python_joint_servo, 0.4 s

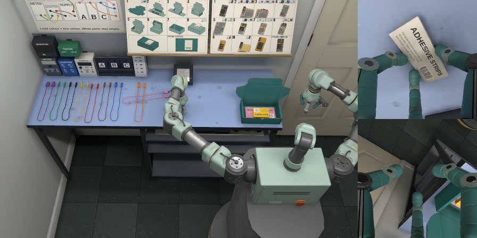R joints 86 41 -73 99 139 -137 17, 510 -241 925, 0 -7 -100, -2 100 -7, 52, tips 0 -34 147, 29 17 147, -29 17 147. L joints 87 51 -95 63 -118 99 74, 572 456 817, 0 0 -100, -4 100 0, 40, tips 0 37 146, 16 -16 143, -17 -16 143. Torso joints 283. Base. Camera -610 436 2421, 57 1 -82, 0 -100 -1
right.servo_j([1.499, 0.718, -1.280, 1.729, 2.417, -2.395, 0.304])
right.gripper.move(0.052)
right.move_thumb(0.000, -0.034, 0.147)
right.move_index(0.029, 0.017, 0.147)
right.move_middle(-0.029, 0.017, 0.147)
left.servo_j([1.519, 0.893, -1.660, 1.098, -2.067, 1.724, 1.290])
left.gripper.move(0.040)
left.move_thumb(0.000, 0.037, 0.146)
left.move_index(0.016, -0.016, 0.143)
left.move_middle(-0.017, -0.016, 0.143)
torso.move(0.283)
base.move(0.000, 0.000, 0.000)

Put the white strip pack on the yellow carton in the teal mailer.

right.servo_j([1.499, 0.719, -1.280, 1.732, 2.418, -2.395, 0.306])
right.move_middle(-0.030, 0.018, 0.147)
left.servo_j([1.622, 0.901, -1.688, 1.116, -2.083, 1.828, 1.251])
left.gripper.move(0.025)
left.move_thumb(0.000, 0.019, 0.141)
left.move_index(0.009, -0.005, 0.138)
left.move_middle(-0.012, -0.007, 0.139)
